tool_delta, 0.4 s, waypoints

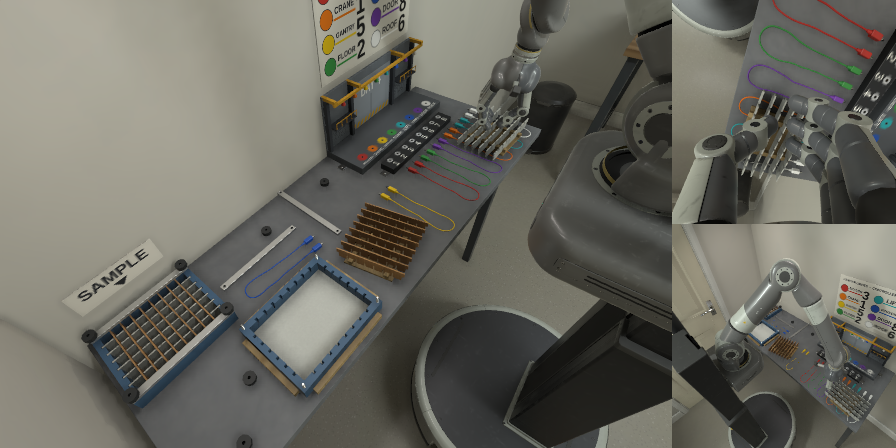R 402 615 868, -11 99 4, -92 -12 37, 10, tips 0 -19 176, 30 13 178, 0 13 178, -30 14 178. Base. Camera 1556, -6 77 64, 100 7 0

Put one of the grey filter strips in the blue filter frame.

R446452526496496526490t500515494i500492497m500492497r500492497 B500500500
